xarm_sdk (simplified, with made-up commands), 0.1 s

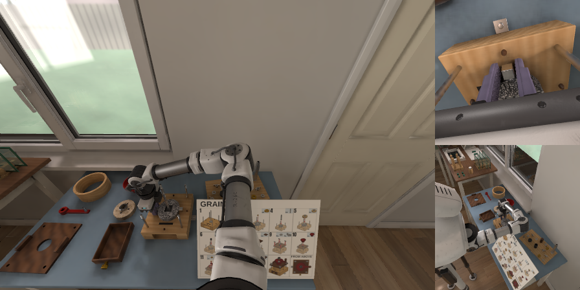R 575 360 75, 1 -1 -100, 98 18 1, 24. Base. Camera 256 16 721, 79 15 -60, 18 -98 0
arm.set_servo_cartesian([574.8, 360.3, 75.1, 179.3, 0.7, 100.6])
arm.set_gripper_position(183)
base.move(0.0, 0.0, 0.0)

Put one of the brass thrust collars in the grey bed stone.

arm.set_servo_cartesian([574.7, 360.3, 79.6, 179.1, 0.4, 100.6])
arm.set_gripper_position(237)
